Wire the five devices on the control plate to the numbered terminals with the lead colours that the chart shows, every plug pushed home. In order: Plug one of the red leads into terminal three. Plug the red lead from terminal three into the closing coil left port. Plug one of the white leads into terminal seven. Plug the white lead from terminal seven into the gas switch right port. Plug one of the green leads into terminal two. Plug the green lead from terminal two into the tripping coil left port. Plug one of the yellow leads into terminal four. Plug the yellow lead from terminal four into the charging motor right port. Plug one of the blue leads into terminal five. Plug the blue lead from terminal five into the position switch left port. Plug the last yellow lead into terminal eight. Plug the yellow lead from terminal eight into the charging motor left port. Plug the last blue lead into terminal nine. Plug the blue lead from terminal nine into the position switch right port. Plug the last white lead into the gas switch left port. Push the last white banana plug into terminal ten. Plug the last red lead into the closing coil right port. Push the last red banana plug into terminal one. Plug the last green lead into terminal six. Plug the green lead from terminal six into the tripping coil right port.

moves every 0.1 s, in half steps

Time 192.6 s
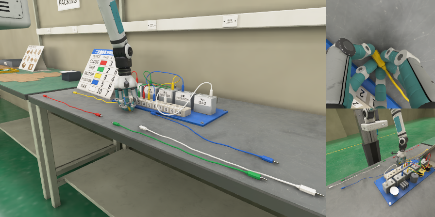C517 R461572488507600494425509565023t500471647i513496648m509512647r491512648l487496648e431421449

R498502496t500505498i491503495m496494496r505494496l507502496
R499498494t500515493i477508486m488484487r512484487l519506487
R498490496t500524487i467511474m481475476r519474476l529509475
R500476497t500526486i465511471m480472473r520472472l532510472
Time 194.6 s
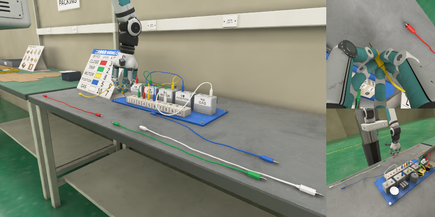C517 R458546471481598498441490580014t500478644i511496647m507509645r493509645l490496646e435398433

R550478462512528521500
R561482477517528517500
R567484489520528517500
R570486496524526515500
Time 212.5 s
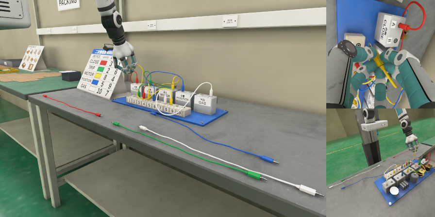C517 R459532519522587543595471511013t500477645i511496647m507508644r494508645l489496646e420394439

R505496496501498498500
R505496496501498498500
R508496496502498497500
R515496493503496492500
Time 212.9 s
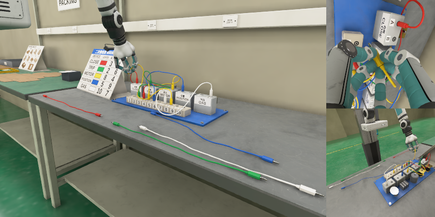C517 R461532519523586545594469513013t500477645i511496647m507508644r494508645l489496646e420393439

R533492489507490480500
R555488485508486471500
R577486479504482466500
R584488479499478467500
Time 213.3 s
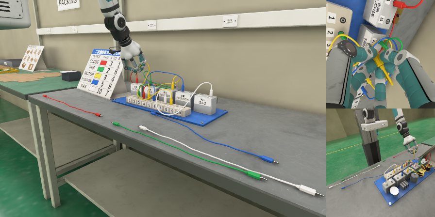C517 R473530516534579551584450522013t500477645i511496647m507508644r494508645l489496646e424394437

R580492484499480467500
R574496486500482466500
R571500487501484464500
R570504488500484463500
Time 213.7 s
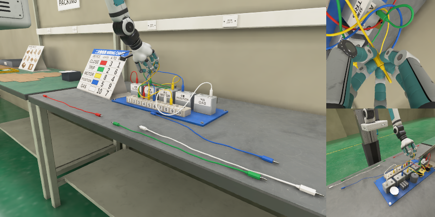C517 R490529514545569556565431533013t500477645i511496647m507508644r494508645l489496646e430397436

R567514492497484463500
R562524495497486466500
R547540499495488472500
R529548501495490479500
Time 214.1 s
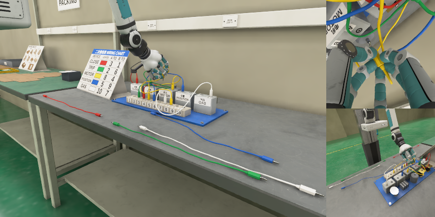C517 R502536514554560559544420541013t500477645i511496647m507508644r494508645l489496646e437407438

R513546499497494490500
R504534498497498498500
R500516497
R498502499499500502500
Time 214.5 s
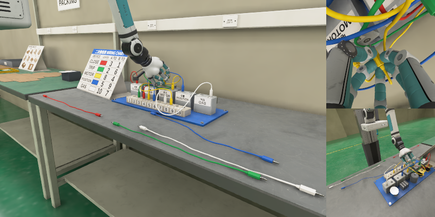C517 R503542514554560559541420544013t500477645i511496647m507508644r494508645l489496646e440414440

R500500497
hold
R501500496502500501500
R504502498506500499500
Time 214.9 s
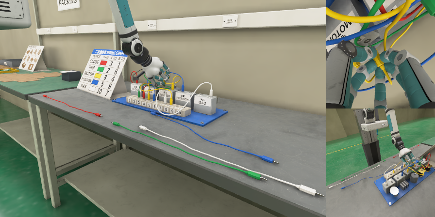C517 R503542514554560559542420543013t500477645i511496647m507508644r494508645l489496646e440414440

R508506499507500497500
R506508499
R504508498
R501510498
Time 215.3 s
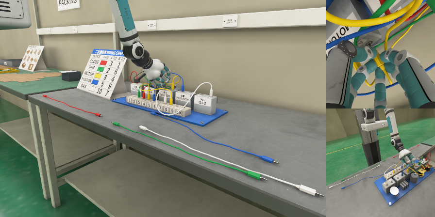C517 R505544515554558561541419541013t500477644i511496647m507508644r494508645l489496646e441417440

R500510497
hold
hold
R500504497
R500506497498500503500
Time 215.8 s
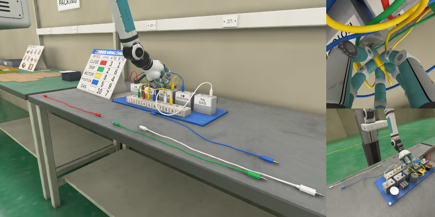C517 R504545514554558561541419541013t500477644i511496646m507508644r494508645l490496646e441418441

R498510496493500507500
R500508497484500516500
R500504497477500523500
R499500494471500526500
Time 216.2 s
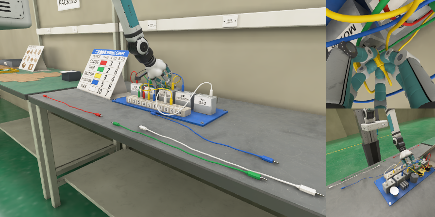C517 R505547515547571552550430551010t500481643i511496646m507508644r494508645l489496646e441416440

R497500493470500525500
R500502497477498523500t500512493
R497502498485496521500
R498502496487496518500
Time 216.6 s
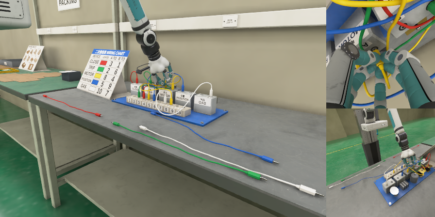C517 R505546515534584541559446561006t500485641i511497646m506507644r494507644l489496646e441415439

R497504493487498515500
R497510493493502507500t500511493i466511472
R495518494500502497500m482477477
R493524495503500495500
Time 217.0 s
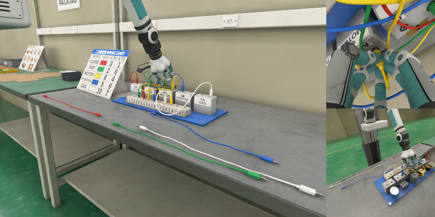C517 R505547515533586539560449562006t500486640i511497646m506507644r494507644l489497646e442416439

R495530497502500497500
R498526496
hold
hold
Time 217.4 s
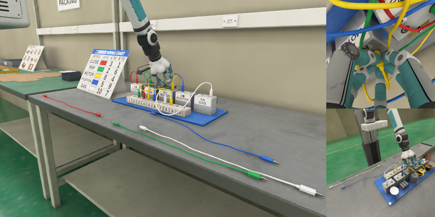C517 R505548515534585540559447561006t500486640i511498646m506508644r494507644l490497646e442417440

R498510496t500510494l533510473
R500502497t500507497i474507480m486482484r514481483l526508481
R500500497t500500503i492502493m496496496r504496495l508502494
R500500497t500495506i506497499m505507502r495508501l493498500
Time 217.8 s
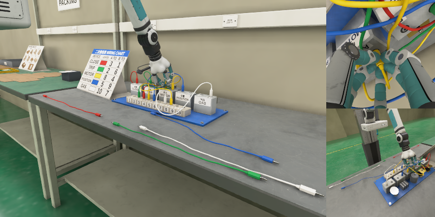C517 R505548515533586539560448562008t500485642i512497646m507509644r494508645l489496646e442416439

R500498497t500494505i509497500m506510502r493510502l491497500
R500496497t500494505i509496501m506510503r493510503l490496501
R498488496t500496502i506498501m503505502r496505502l494498501
R494478491m502502501r498502501
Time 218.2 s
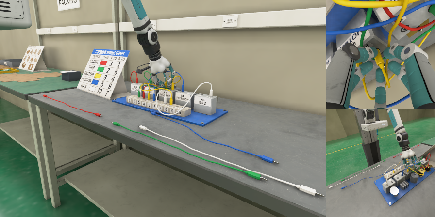C517 R505547515533586539559448562028t500478648i521493646m513518647r487517647l479493646e442415439

R491464489t500496499i504499500m503503500r498503500l496499500
R487456483t500495499i505498500m503504500r497505500l495498500
R481446474490500503500
R475442463481498509500t500498500
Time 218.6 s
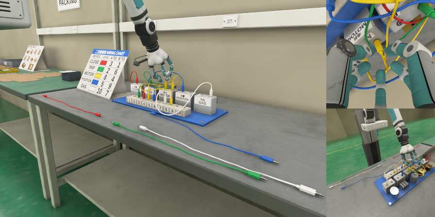C517 R501537510532588536560452564037t500473647i525492646m515521647r485522647l475492646e439407436

R467446447481496509500
R457460430487496508500
R451478418489498509500
R451494413489498509500
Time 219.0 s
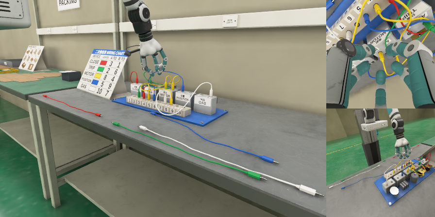C517 R492530495526593528561462570038t500473647i526491646m516522647r484522647l474491646e434394430

R452512412487496511500
R456528414486496512500
R458544421486498512500
R462556429486498512500
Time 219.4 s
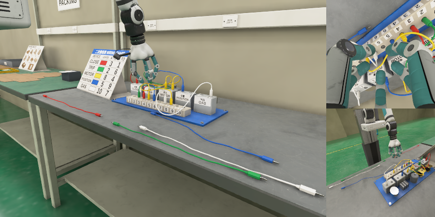C517 R482538477517597519562474574038t500473647i526491646m516522647r484522647l474491646e434390426

R472570443488498513500
R485580460489498512500
R498580482493498507500
R508572499497496505500
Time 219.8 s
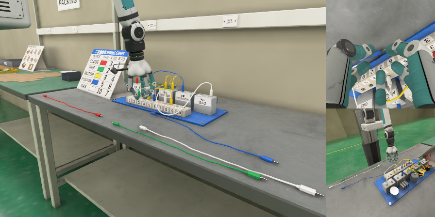C517 R479554471510599513562484577038t500473647i526491646m516522647r484522647l474491647e441400429

R514560505
R515546506500498500500
R509524504
hold
